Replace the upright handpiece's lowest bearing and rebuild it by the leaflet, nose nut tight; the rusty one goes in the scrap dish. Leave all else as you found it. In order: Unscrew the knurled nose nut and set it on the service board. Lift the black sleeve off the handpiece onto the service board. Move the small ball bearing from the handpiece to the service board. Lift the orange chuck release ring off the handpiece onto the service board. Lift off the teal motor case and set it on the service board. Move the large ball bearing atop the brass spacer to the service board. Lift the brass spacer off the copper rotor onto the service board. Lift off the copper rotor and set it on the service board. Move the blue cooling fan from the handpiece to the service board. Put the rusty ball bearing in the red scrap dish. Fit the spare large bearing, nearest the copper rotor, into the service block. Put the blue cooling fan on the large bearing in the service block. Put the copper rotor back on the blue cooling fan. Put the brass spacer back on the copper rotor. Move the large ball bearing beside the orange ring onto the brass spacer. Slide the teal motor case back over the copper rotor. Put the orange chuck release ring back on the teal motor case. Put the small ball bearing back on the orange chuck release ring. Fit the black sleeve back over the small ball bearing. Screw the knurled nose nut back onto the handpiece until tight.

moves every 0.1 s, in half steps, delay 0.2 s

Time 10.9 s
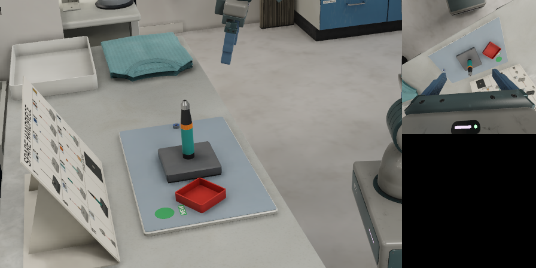C528 R506630603480598503486500401110e605579591

R469500501 B485500500
R470500500 B486500500
R472500499 B487500500
R477500499 B488500500
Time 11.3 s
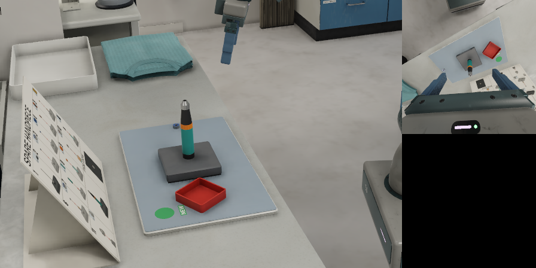C528 R506630604480598503486500401110e605580591

R482500501 B490500500
R487500501 B493500500
R491500500
B499500500
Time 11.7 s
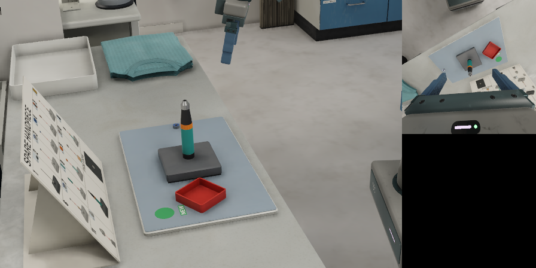C528 R506630603480598503486500401110e605580591

hold
hold
R494504501497520499460
R488510502495544496460
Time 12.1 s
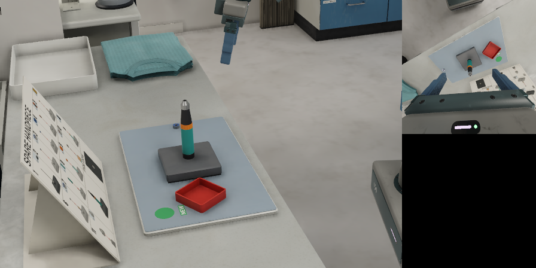C528 R506630603480598503486500401110e605581591

R480516504492572493460
R474520507489594492462
R472522507488608491500
R471524505488610491500
